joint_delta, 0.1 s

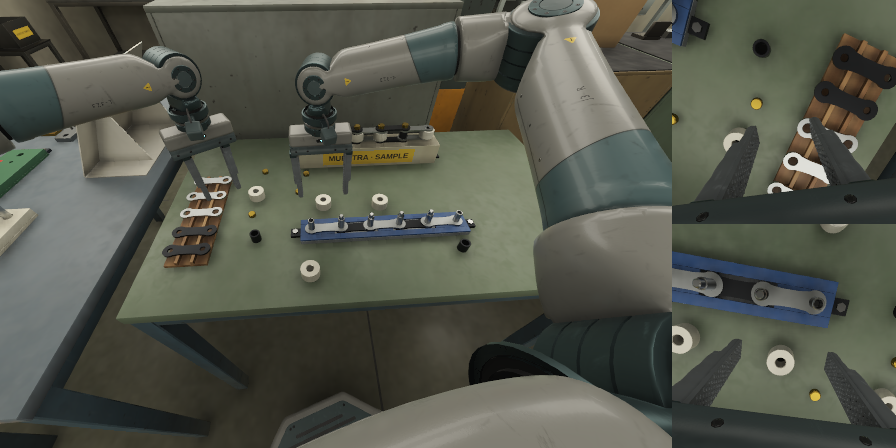R joints 107 34 -110 102 -78 77 -102, 608 -177 93, -1 0 -100, 26 96 0, 102. L joints 99 17 -99 79 -80 86 -105, 683 60 108, 0 0 -100, -26 97 0, 63. Torso joints 671. Camera 130 -29 533, 61 -24 -75, -36 -93 0

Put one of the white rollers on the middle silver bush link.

R484487499436498501447460 L500501500502500500501500
